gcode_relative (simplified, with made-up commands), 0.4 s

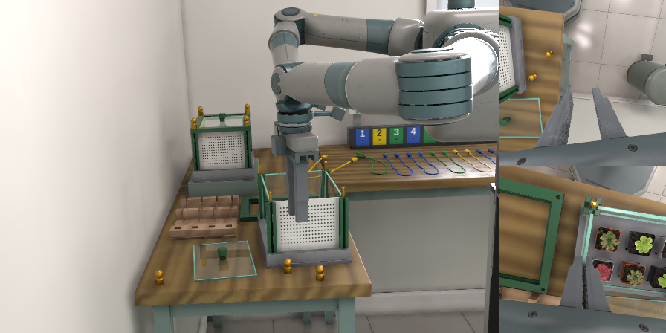R 465 -43 140, -1 0 -100, -21 98 0, 3. L 422 388 194, 0 -1 -100, -38 93 -1, 33. Base. Camera 334 1522 586, 15 -96 -25, -99 -14 -5

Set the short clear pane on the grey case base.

T1 G91 G1 X0.0 Y0.0 Z0.0 A0.0 B0.0 C0.0 S20.1
